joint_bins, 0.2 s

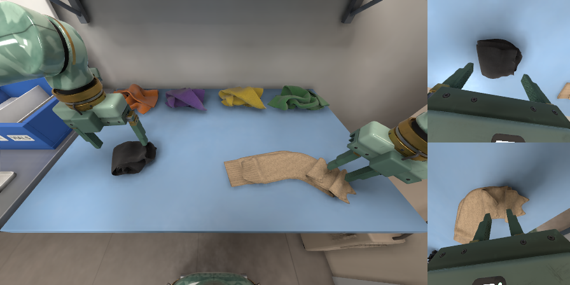R joints 122 86 -92 139 -114 102 -120, 408 -308 861, 13 16 -98, -61 -77 -20, 34. L joints 123 57 -90 121 142 -117 109, 476 236 890, 0 -1 -100, 8 -100 1, 105. Torso joints 141. Base. Head 0 50. Camera 241 0 1166, 64 0 -77, 0 -100 0

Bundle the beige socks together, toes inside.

126 136 128 130 132 117 127 78 128 128 128 127 128 128 127 244 128 128 128 128 128 128
